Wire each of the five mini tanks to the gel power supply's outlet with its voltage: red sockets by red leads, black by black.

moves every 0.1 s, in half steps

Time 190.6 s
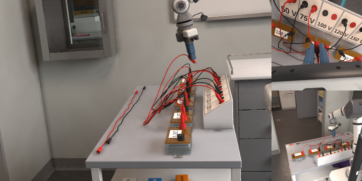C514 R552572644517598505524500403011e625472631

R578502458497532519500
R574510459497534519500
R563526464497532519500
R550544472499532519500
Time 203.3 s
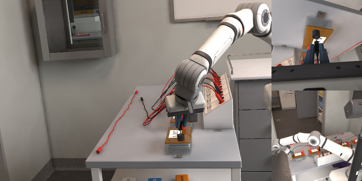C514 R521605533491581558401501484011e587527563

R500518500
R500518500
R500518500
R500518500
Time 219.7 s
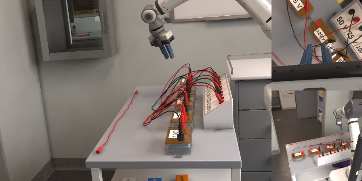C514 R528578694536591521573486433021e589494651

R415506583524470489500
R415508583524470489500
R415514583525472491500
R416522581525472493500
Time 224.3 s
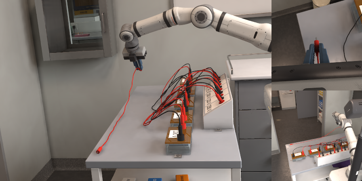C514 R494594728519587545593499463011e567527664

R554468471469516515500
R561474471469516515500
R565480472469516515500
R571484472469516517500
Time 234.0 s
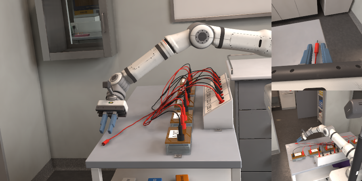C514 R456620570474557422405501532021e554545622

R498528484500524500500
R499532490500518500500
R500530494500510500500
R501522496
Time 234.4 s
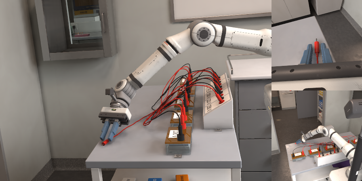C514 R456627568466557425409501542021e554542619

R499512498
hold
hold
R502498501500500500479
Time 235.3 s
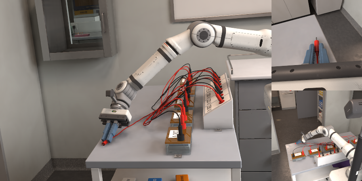C514 R456628568466557425409501542011e554543619

R502476501502500499500
R505448505504498499500
R513416511505492496500
R519402516509484494500
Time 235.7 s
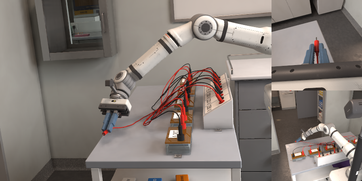C514 R458616570469560426408501539011e556536620

R523392516512478492500
R527392515514476492500
R529392517516474491500
R530394519518472491500
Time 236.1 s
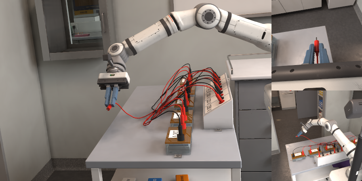C514 R463593573486569429403503522011e560526621

R534394518519470493500
R543398513519470493500
R556404509521468494500
R570414506521468494500
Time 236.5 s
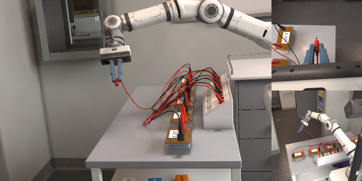C514 R473573577503579439400505501011e563521621

R585428500522468496500
R595442493522466498500
R606458488522466498500
R612470484520468499500
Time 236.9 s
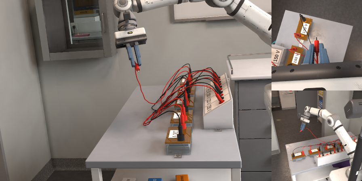C514 R493561576517587454402508480011e573507617

R615478487521470501500
R616484493521468502500
R618492505521468502500
R615500518519466503500
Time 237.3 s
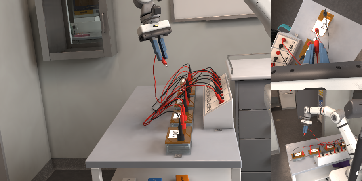C514 R516558576523593472409510460011e590490614

R613506533520466505500
R607512543520466505500
R600520556521468507500
R595526565519468507500
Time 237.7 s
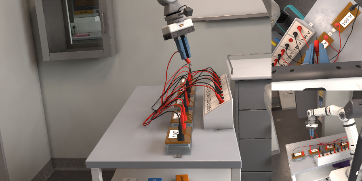C514 R538561587522597491420513442011e609479616

R592528570517468508500
R588528571517470510500
R584534570518470512500
R581540569518468512500
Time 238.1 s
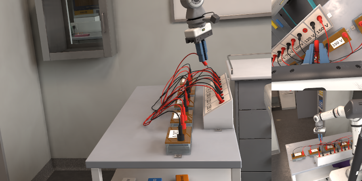C514 R555568602515599507434515427011e626472621

R573552561518466512500
R561566548516468512500
R539584529514472513500
R518596514511476511500
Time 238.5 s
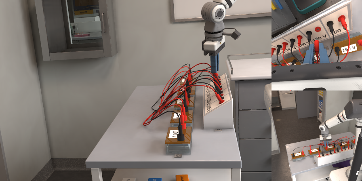C514 R566583611503598519450518415011e637470624

R504588505506484509500
R495566504501492504500
R496536501
R498512501500500500500
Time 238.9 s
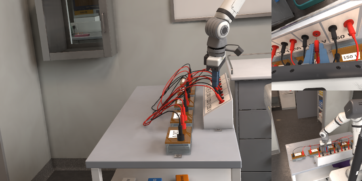C514 R566595611499598521454518413011e629472621

hold
R500498500
hold
R501506498
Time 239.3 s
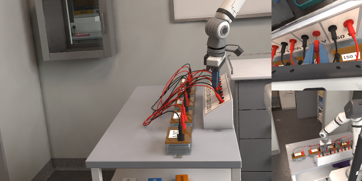C514 R566595611499598521454518413011e629472621

R505512496
R510516497
R510516499
R510514499
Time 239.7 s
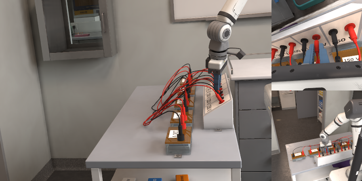C514 R568598611499598521454518413011e628472620

R510514497
R510514497
R510514497
R510518497
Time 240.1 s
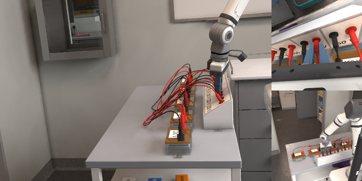C514 R569600611498598522454518413011e627472619

R512518497
R510514497
hold
hold
R506508498
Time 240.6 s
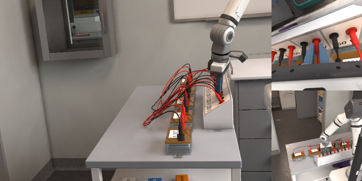C514 R569600611497598522454518413011e627472619

R504502499499500496510
R502502499
hold
hold
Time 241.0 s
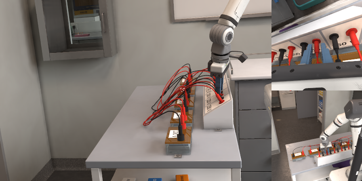C514 R569601610499598522454519413021e627472619

hold
hold
R501478496498500501519
R500456494
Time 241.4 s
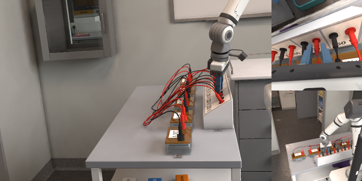C514 R569599610499598521454518413021e628472620

R502430491
R502414491
R500402494
R499400496
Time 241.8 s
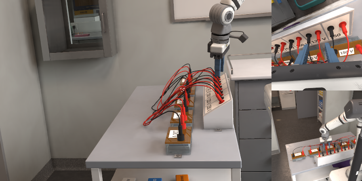C514 R569580609498598521454518413040e640470624

R499402498
R500406500
R500422500
R500442500
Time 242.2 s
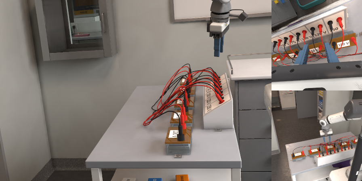C514 R569562608498598521454518413040e650469628

R500470500
hold
hold
hold
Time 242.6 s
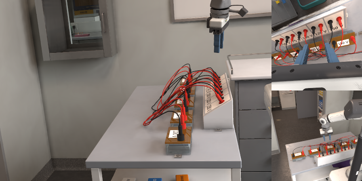C514 R569559608499598521454518413040e651469628

hold
hold
hold
hold
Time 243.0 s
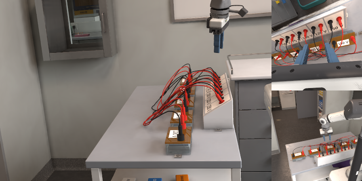C514 R569559608499598521454518413040e651469628

hold
hold
hold
hold
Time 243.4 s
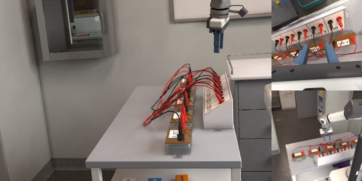C514 R569559608499598521454518413040e651469628

done
